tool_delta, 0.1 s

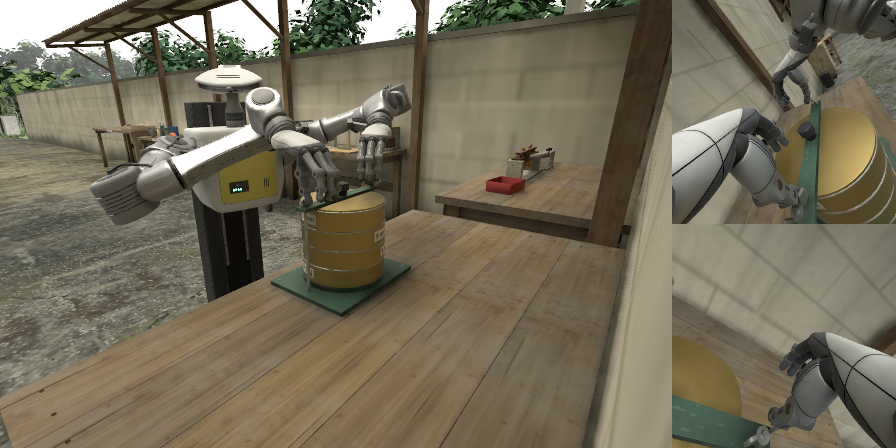R -36 176 687, 19 95 -23, 60 -30 -74, 58, tips 13 16 134, 25 90 136, 6 89 135, -11 90 131. L 74 177 870, -6 95 -29, 20 30 93, 61, tips 12 -12 134, 25 -90 135, 6 -90 135, -11 -90 132. Base. Camera 424, -1 32 95, 100 2 0

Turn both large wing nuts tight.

R488485496500500500501t500499500i500500500m500501500r500500500 L515513496500500499497t501497500m500500500r500500500 B500500500
